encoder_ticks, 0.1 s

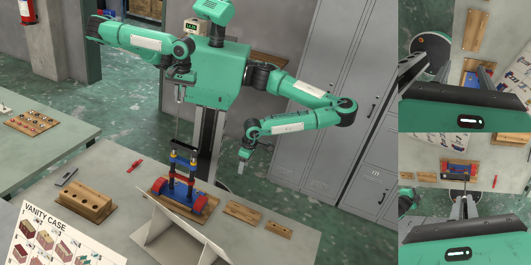R joints 120 26 -93 110 -61 91 81, 453 -43 546, 0 0 -100, 4 -100 0, 12. L joints 92 63 -113 135 75 -74 -28, 387 259 241, 0 -1 -100, 98 -21 0, 60. Torso joints 716. Base. Camera 1537 269 1141, -82 -16 -55, -26 96 10
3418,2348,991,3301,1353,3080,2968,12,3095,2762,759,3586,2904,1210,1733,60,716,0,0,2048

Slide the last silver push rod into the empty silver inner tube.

3410,2352,986,3312,1343,3071,2971,0,3095,2763,759,3586,2904,1210,1733,60,716,0,0,2048
